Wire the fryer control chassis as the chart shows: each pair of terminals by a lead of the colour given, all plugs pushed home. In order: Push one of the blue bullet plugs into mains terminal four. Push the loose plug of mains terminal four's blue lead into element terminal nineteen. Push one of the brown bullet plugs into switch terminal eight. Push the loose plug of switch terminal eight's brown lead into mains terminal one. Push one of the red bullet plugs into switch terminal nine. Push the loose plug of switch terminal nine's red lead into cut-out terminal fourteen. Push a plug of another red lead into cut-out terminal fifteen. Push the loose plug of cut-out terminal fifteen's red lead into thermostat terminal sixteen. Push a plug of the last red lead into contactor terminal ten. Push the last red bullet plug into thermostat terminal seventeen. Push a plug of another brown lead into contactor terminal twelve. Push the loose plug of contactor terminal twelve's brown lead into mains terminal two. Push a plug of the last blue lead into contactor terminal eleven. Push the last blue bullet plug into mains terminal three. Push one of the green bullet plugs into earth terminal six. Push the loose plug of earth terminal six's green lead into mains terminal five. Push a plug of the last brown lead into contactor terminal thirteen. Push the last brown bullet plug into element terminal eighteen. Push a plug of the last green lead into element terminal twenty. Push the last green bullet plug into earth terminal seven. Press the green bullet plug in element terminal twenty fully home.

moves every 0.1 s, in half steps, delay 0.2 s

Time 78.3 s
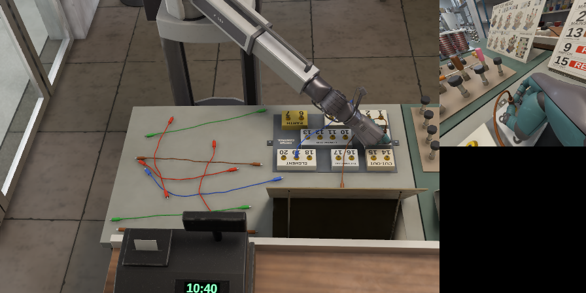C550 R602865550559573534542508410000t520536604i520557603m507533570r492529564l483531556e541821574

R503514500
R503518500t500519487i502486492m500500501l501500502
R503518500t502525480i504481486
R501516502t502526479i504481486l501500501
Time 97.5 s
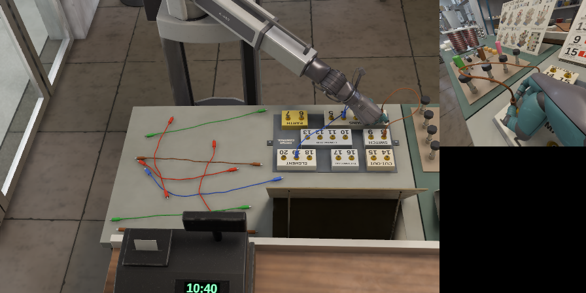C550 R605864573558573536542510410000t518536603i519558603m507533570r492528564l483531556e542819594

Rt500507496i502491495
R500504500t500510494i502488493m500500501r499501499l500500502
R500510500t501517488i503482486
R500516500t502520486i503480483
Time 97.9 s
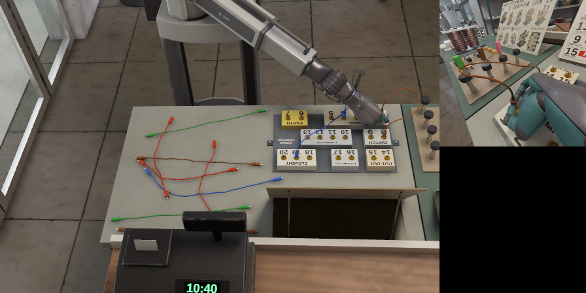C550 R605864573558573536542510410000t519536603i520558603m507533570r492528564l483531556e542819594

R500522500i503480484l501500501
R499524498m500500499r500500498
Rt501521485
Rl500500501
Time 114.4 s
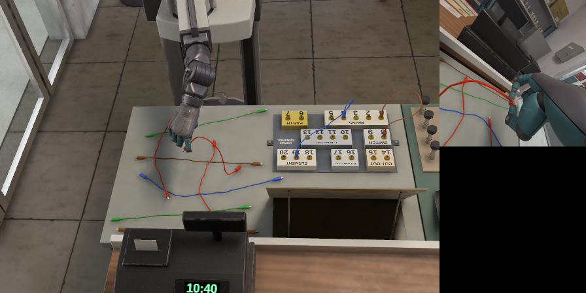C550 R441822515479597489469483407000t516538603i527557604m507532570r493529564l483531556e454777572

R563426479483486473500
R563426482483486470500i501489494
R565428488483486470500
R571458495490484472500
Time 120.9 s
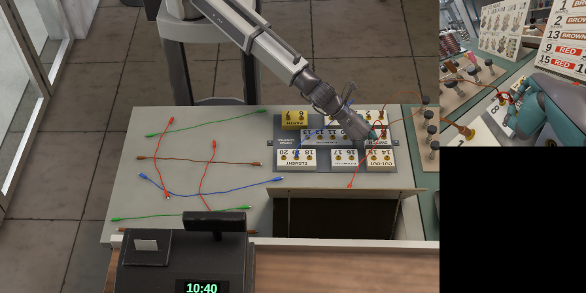C550 R592860551560573532534513407000t518537603i519559604m507532570r493529564l483531556e533814578

R497512500501500502500t501510494i502490494m500500502l501500502
R497512500t501512493i502489493m500500501
R499510498l500500501
R499506498
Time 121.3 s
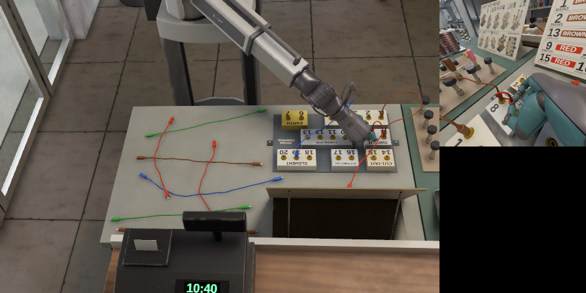C550 R591862551560574532534513407000t518537603i519559604m507532571r492529564l483531557e533815578

R497506497i502489494m500500499
R499508498t502515491i503487492
R497508500t501517488i503485490
Rt502520486i504483488
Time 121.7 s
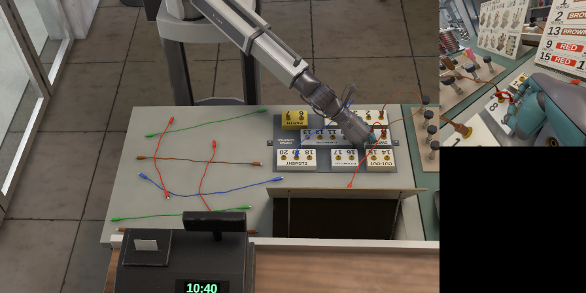C550 R591863551560573532534513407000t519537603i519558603m507532570r492529564l483531557e533817577

Rt502522484i504482487
Rt502524482i505480485
Rt502525480i505479483
R500508500
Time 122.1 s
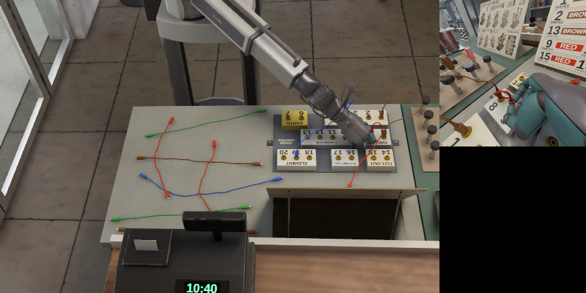C550 R591863551560573532534513407000t519538603i519558603m507532570r492529564l483531557e533817577

R499514498
R497520500
R500524500
R500524500i505480485
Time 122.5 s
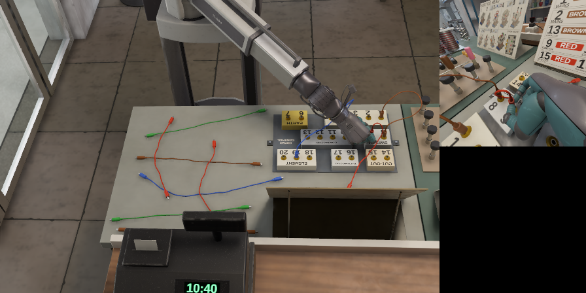C550 R591864551560573532534513407000t520538604i519558603m507532570r492529564l483531557e533818577

R501522502t501525481i505480485
hold
hold
R501514502
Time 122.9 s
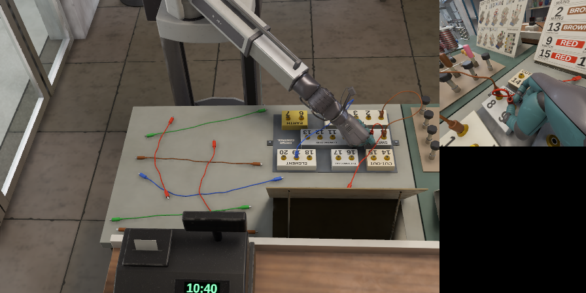C550 R591866551560573532534513407000t520537604i519557602m507532570r492529564l483531557e533820577

R501516502
hold
R500516503
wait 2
R501508502
R500502503
R498500501
hold
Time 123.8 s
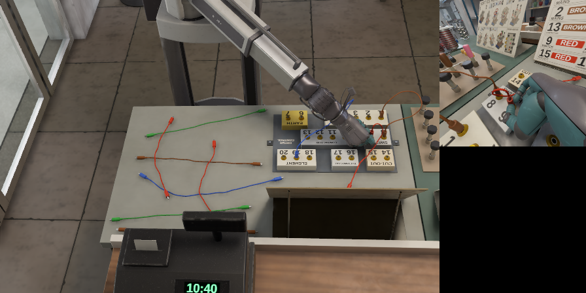C550 R591866551560574532534513407000t520537604i519557602m507532570r492529564l483531557e533820577

hold
R501504502t500514491i502489493r500500499
Rt500499500i500500499r500500499
R500504500i500501500r499500500
R498502501t500499500i499501500r499500500
Rt500499500r500500499
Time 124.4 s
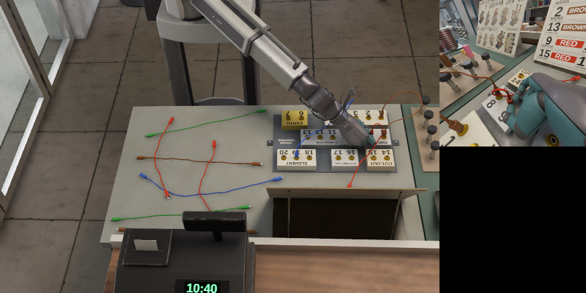C550 R591866551560573532534513407000t520538605i520557602m507532570r492529564l483531557e532820577

Rt500498500i499501501r500500499
R499500498t500494501i499505502m500500501r500500501l500500501
Rt499492501i498510503m500500503r500500503l500500502
Rt498494499i498510502m499502511r500502509l500500509
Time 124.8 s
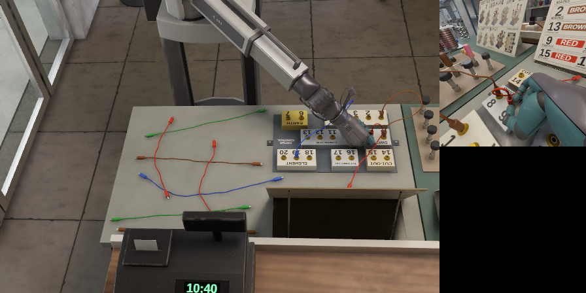C550 R591866551560574532534513407000t520536605i519558602m507532570r492529565l482531557e532820578

Ri499504501m499501507l500500506
R496496498m500501506r500501506l500501508
R485484494499502498500t499497500i500501500m500501503r499501505l500502507
R473466489497504497500m500501503
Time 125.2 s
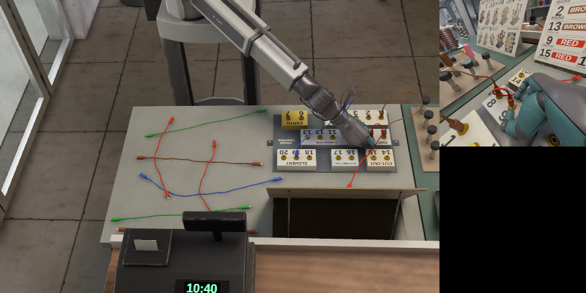C550 R591866551559574532534513407008t518528604i517568605m506533578r492530573l482531564e532820577

R469444487496504495500m500501503l500501502
R469428487492504494500m500501503l500501502
R477420491485498497500m500501503
R486420496478492505500m500501503
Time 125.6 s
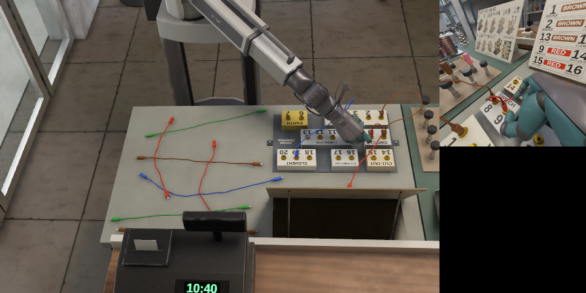C550 R586859550562573530532511406012t517525604i517569605m507534581r491531578l482532569e528814578

R493424495473490512500m500501503
R496430493470488514500m500501503
R494438487470488514500
R491448479472490516500
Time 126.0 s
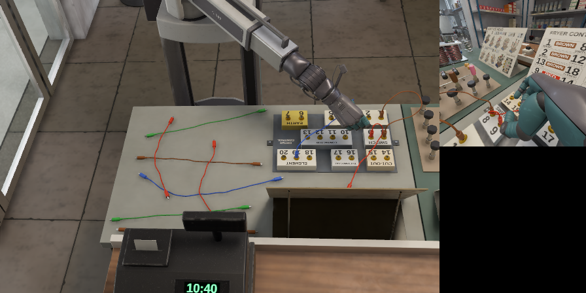C550 R583840548557580519537495407013t517525604i517570605m507535585r491531578l481532570e524800581

R488468466474492519500
R482488453475494523500
R479502447476494525500
R481508448478494526500
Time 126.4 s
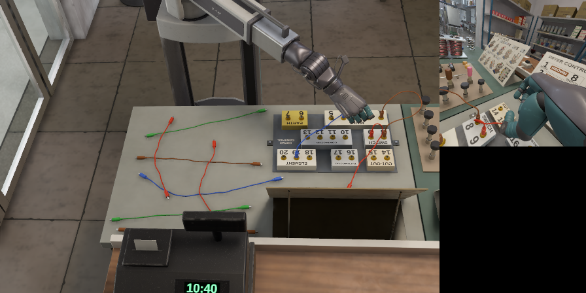C550 R580831541543590504546482413013t517525604i517570605m507536587r491531578l481532570e526790581

R480510451478496526500
R480512451479496528500
R480514451479494528500
R480514451479494528500
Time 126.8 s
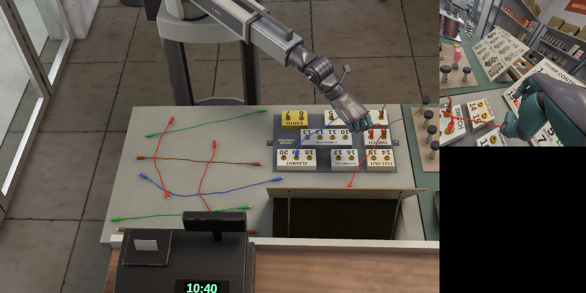C550 R576833531527596491553478418013t517525604i517570605m507536587r491531578l481532570e528788575

R480516454480494529500
R482518453481494531500
R482520453481494531500
R483524454483494530500
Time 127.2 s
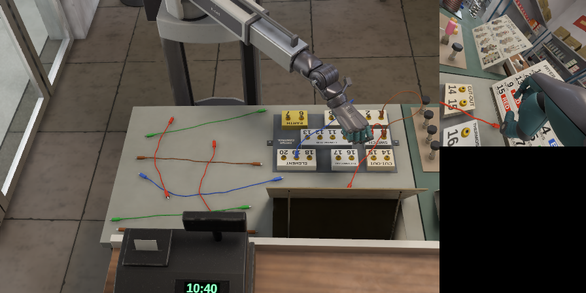C550 R571836520506597477562478424013t517525604i517570605m507536587r491531578l481532570e532790569

R483530457484494531500
R482538460484494531500
R486546467487494531500
R491552474489492530500
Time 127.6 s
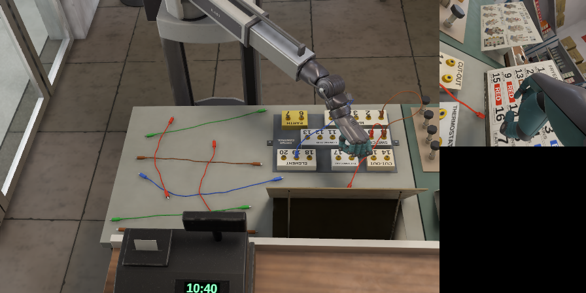C550 R566842509482591463571486431013t517525604i517570605m507536587r491531578l481532570e536794563

R495558481490492529500
R494556487493492526500
R496548493497494518500
R496536495499498511500
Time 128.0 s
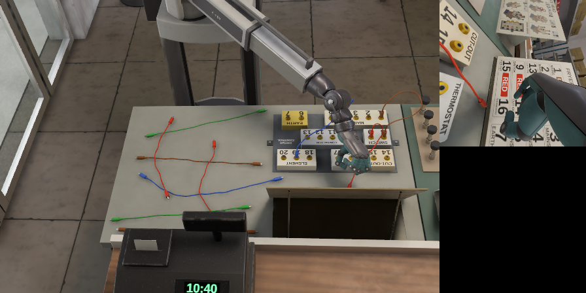C550 R564853503466583455576496435013t517525604i517570605m507536587r491531578l481532570e541805560

R496520498
R499506498
hold
hold
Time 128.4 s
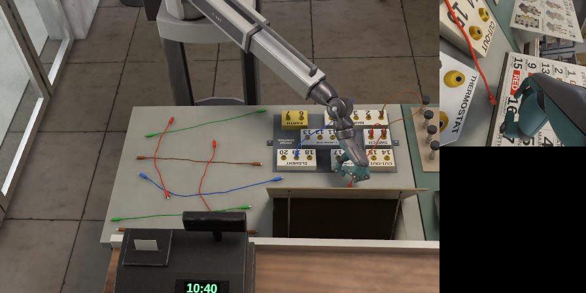C550 R563861502459578453578503437013t517525604i517570605m507536587r491531578l481532570e544812559

R499510498500498500500t500502500i500499500
R499524498500494500500t500503499i500498499l501500500
R497538497500492500500t500509497i501492497m500499497r500499497l501499498
R499544498502492499500t500502500i500498500m499500500r501500500l501500501
R499540498502494499500t501505499i501495499m500500499r500500498l501500500
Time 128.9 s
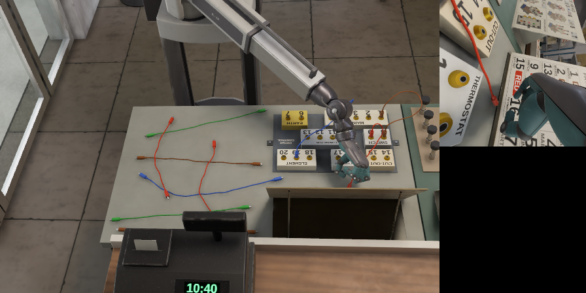C550 R564863502460578452579503439011t517527604i517569605m507536587r491531578l482532570e544814559

R499534498t500497501i499502501m500501502r500500501l500501502
R499524498i500502501m500501501
R499514498
Ri500501501
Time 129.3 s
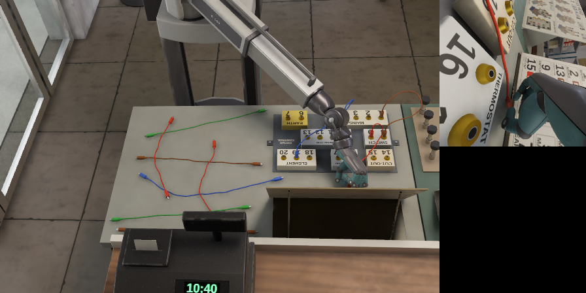C550 R564873502463579451582503442003t518532603i518564604m507536586r491531577l482532570e542822558

hold
hold
Rt500503500i500497499
R497500500502500499500t500505500i500495499
R497500500503500497500
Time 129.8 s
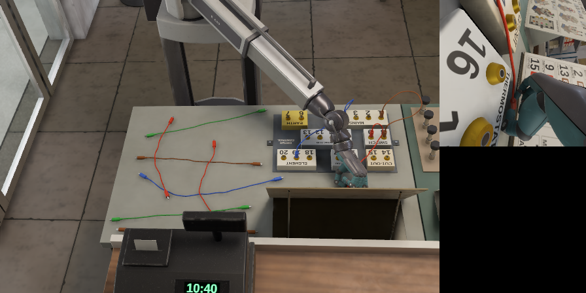C550 R564874502463579451582503442008t517528604i518566605m506536587r491531579l481533571e542824558

Ri501496499
R499500498502500499500t500502500i501496499
R499500498503500497500t500502500i501496499
R499498498503500497500t500503500i500496499
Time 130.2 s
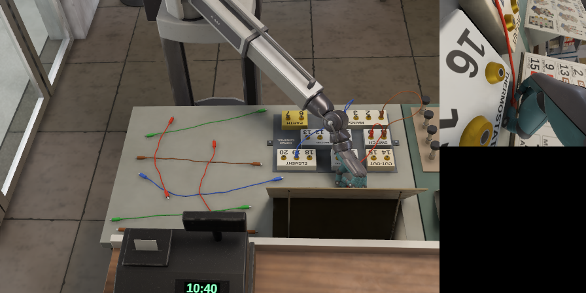C550 R564875502463580452582503442001t517533604i518562604m506536587r491531579l481533571e542823558

Rt500500499i500499499r500500499l501500500
R499500498502500499500t501504497i501495497m500499497r500499497l501499498
Rt501509495i502492495m500498496r500499496l502499496
Rt501510495i502491495m500498496r500499496
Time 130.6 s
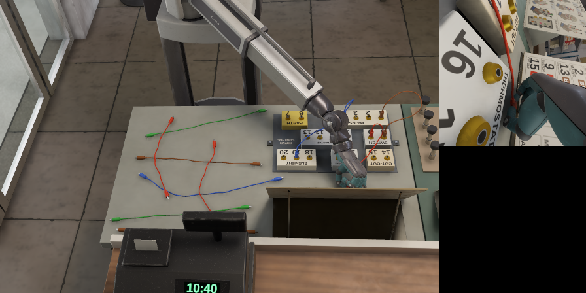C550 R564875502465581453582503442000t517534604i519559603m506536587r491531578l482532570e542823557

R497498500t501510495i502490494m500498496r500499496l502499496
Rt501510495i501489494m500498496r500499496l501499496
Rm500499496r500499496l501499496
Rm500499496r500499496l501500496
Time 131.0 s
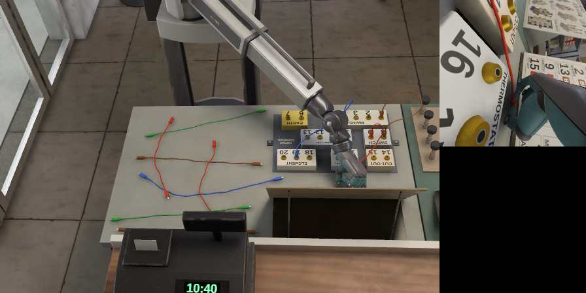C550 R564874502465581454582503442000t517537603i523557603m506534581r492530574l483531565e541823557

Rt503510495m500499496r500499496l501500496
Rm501499496r500499496
R501488502500500497500t504509494m501499496r500499496l500500498
R504468505501500494500m500499496r500500496l500500498
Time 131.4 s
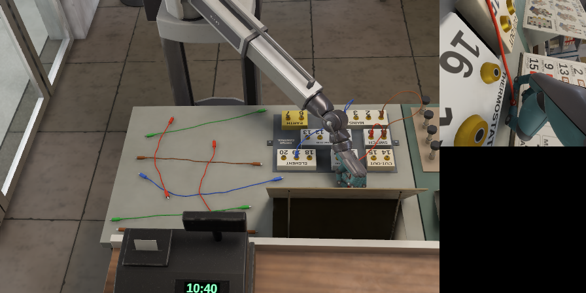C550 R564874502465581454582503442000t516538603i526556603m506532576r492528569l484530560e541823557

R508448509504504489500t504509494i495489492m500500497
R510438512510510481500
R512434511515512474500t505509495m500501498r500500497l500501500
R512438508518512472500t504509494i499488492
